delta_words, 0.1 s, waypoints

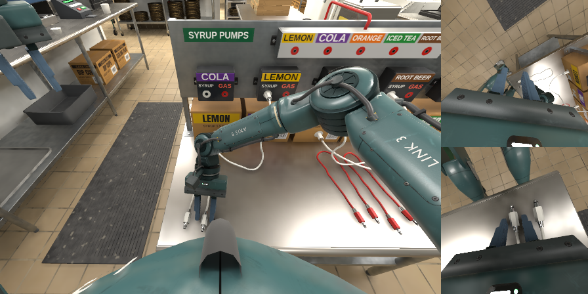R -45 504 217, -7 82 -57, -99 1 13, 30. L -333 163 313, 0 100 1, 71 0 70, 30. Base. Head 0 46. Camera 520, 0 72 70, 100 0 0

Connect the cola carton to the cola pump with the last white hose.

R down 1 cw 1 open 1 L right 1 down 3 ccw 1 B500500500 E495496
